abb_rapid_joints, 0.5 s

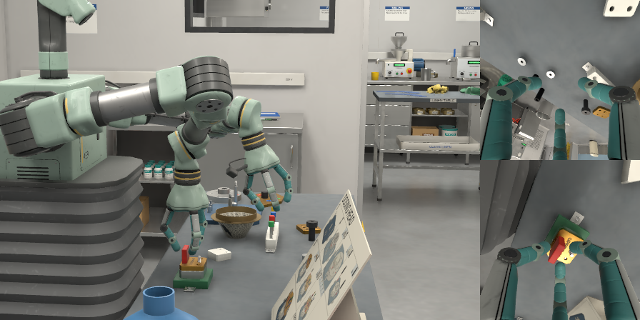R joints 107 4 -121 124 -110 66 -81, 326 5 87, 0 0 -100, 100 -1 0, 34, tips 0 -26 147, 22 13 147, -21 13 146. L joints 74 43 -71 117 104 -116 87, 515 194 147, 32 -2 -95, -89 34 -31, 63, tips 0 39 146, 35 -20 146, -34 -20 146. Torso joints 414. Base. Camera 598 -1618 600, -9 98 -19, 100 9 0
T_ROB_R: MoveAbsJ [106.8,4.2,-120.9,124.2,-110.2,65.9,-81.5], vmax, fine, tool0;
T_ROB_R: g_MoveTo 34.3;
T_ROB_R: Set_thumb [0.0,-25.6,146.6];
T_ROB_R: Set_index [21.7,12.6,146.6];
T_ROB_R: Set_middle [-21.3,12.6,146.3];
T_ROB_L: MoveAbsJ [74.0,43.1,-71.3,117.1,104.0,-116.1,87.3], vmax, fine, tool0;
T_ROB_L: g_MoveTo 63.2;
T_ROB_L: Set_thumb [0.0,39.4,146.4];
T_ROB_L: Set_index [34.6,-19.6,146.3];
T_ROB_L: Set_middle [-34.4,-19.7,146.3];
Set_torso [414.3];
Set_base [0.0,0.0,0.0];

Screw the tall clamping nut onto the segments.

T_ROB_R: MoveAbsJ [117.6,20.8,-123.7,130.9,-104.3,65.6,-95.4], vmax, fine, tool0;
T_ROB_R: g_MoveTo 35.0;
T_ROB_R: Set_thumb [0.0,-25.0,146.5];
T_ROB_R: Set_index [21.7,12.5,146.3];
T_ROB_R: Set_middle [-21.9,12.8,146.5];
T_ROB_L: MoveAbsJ [68.2,48.2,-62.8,102.9,99.7,-113.5,31.1], vmax, fine, tool0;
T_ROB_L: g_MoveTo 34.7;
T_ROB_L: Set_thumb [0.0,24.4,144.1];
T_ROB_L: Set_index [18.8,-10.9,143.0];
T_ROB_L: Set_middle [-19.0,-10.8,143.0];
